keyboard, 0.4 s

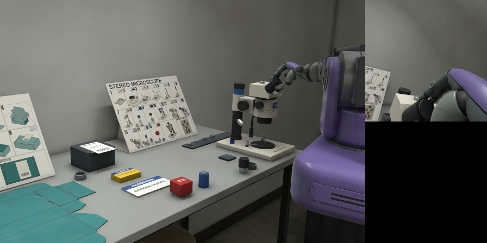R 371 228 1572, -55 70 46, -13 -61 78, 31, tips 15 22 122, 23 67 123, 6 67 122, -8 29 64, -17 31 56. Base. Camera 530, 1 24 97, 100 -3 0

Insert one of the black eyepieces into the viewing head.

> z2 thumb -3 -21 6 index 2 14 3 middle 0 8 2 ring -1 0 1
